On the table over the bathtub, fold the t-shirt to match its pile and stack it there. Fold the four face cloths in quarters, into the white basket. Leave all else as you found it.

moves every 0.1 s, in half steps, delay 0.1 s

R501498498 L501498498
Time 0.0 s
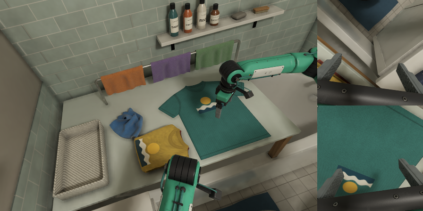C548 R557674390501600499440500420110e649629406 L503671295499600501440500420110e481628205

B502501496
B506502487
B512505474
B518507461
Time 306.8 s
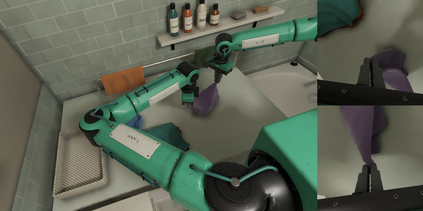C548 R561663429498600499437499578004e652591410 L518661394503600509510491599004e444607330

R543454474497518501500 L520450500490478498500
R544454472497518501500 L521448503493478497500
R541452468499520502500 L522448501493480497500
R540454466498520504500 L519452498493480497500
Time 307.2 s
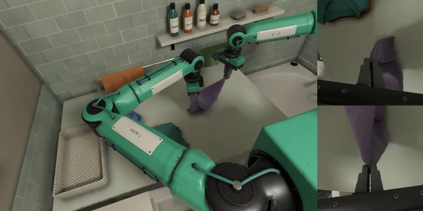C548 R569655424497600499447499585004e663586408 L522652394504600504496496600004e447602335

R539456463497518503500 L519454498495480497500
R538458460497518501500 L518456495496480498500
R537458458499518502500 L518460490498482499500
R534460454499518502500 L517462488501484498500
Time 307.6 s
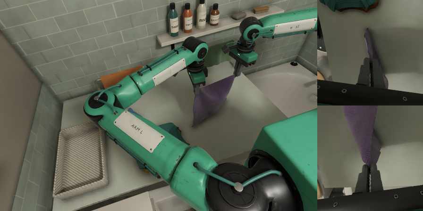C548 R577645416494600498460499591004e674582404 L526642394506600501481500598004e449598337

R532462453497516501500e533476485 L517464488501484498500
R526472462498512499500 L514472489500488500500
R516482474500508500500 L509482491500492500500
R508490486 L504490495
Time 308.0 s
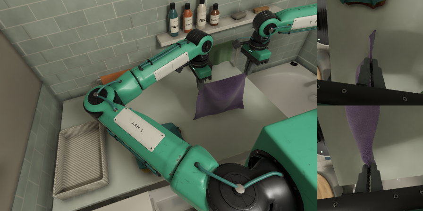C548 R583638407493600499470499595004e680578401 L529635391506600502471499596004e450595338

hold
L499498497500498500500
L499500497
hold
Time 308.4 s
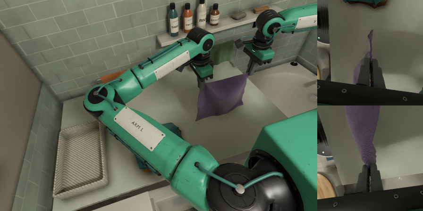C548 R584638407493600499470499595004e680577401 L529635391506600502470500595004e450595338

hold
hold
R499500497
R497500497
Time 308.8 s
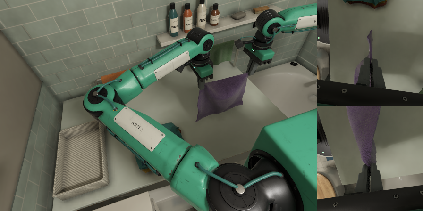C548 R584638407493600499470499595004e680577401 L529635391506600502470500595004e450595338

hold
hold
hold
R501498498
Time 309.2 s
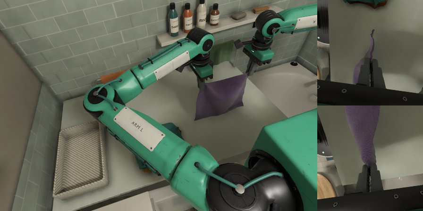C548 R583638406493600499470499595004e680577401 L529635391506600502470500595004e450595338

hold
hold
hold
hold
